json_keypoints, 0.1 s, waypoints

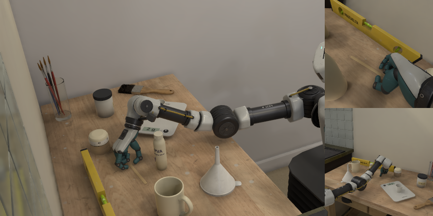R 766 -286 -1, -7 28 -96, 96 27 1, 12, tips 17 28 106, 18 66 108, 6 44 74, -10 40 66, -22 39 59. Camera 1012 818 920, -28 -81 -52, -92 37 -8
{"arm": {"points": [774.2, -319.8, 113.5, 750.4, -290.1, -1.4, 781.0, -281.5, -1.1], "thumb": [17.0, 28.1, 105.9], "index": [17.5, 66.1, 107.7], "middle": [6.2, 43.7, 73.9], "ring": [-10.0, 40.1, 65.9], "little": [-21.6, 38.9, 59.5]}}

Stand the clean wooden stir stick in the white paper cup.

{"arm": {"points": [774.0, -320.5, 112.4, 750.1, -290.7, -2.5, 780.9, -282.1, -2.2], "thumb": [17.0, 28.0, 105.9], "index": [17.5, 66.0, 107.6], "middle": [6.1, 44.3, 73.8], "ring": [-10.0, 40.2, 66.6], "little": [-21.4, 38.9, 59.5]}}
